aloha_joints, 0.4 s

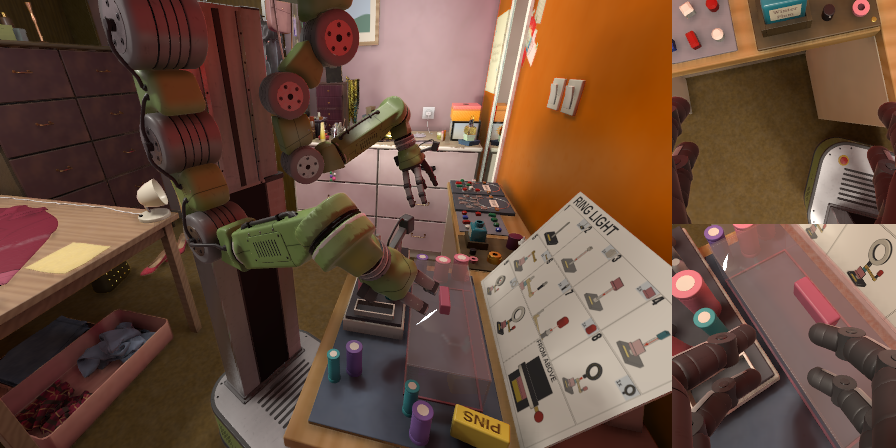R joints 0 -1 9 107 91 -129 68, 450 -27 140, 9 68 -72, 99 -12 1, 36, tips 18 -27 146, 18 25 146, -18 25 146, -18 -26 146. L joints 66 -47 46 118 61 -122 84, 265 410 151, 40 12 -91, 21 -98 -4, 126, tips 18 74 147, 18 -74 147, -18 -74 147, -18 74 147. Torso joints 753. Base. Camera 640 -443 495, -58 68 -45, 77 64 -3
[1.144, -0.818, 0.798, 2.051, 1.065, -2.136, 1.473, 1.00, 0.018, 0.074, 0.147, 0.018, -0.074, 0.147, -0.018, -0.074, 0.147, -0.018, 0.074, 0.147, 0.004, -0.020, 0.150, 1.868, 1.588, -2.252, 1.186, 0.29, 0.018, -0.027, 0.146, 0.018, 0.025, 0.146, -0.018, 0.025, 0.146, -0.018, -0.026, 0.146, 0.753, 0.000, 0.000, 0.000]

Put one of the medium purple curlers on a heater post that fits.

[1.142, -0.818, 0.798, 2.051, 1.064, -2.136, 1.474, 1.00, 0.018, 0.074, 0.147, 0.018, -0.074, 0.147, -0.018, -0.074, 0.147, -0.018, 0.074, 0.147, 0.148, 0.195, 0.148, 1.591, 1.670, -2.443, 1.108, 0.30, 0.018, -0.027, 0.146, 0.018, 0.027, 0.146, -0.018, 0.027, 0.146, -0.018, -0.028, 0.146, 0.753, 0.000, 0.000, 0.000]
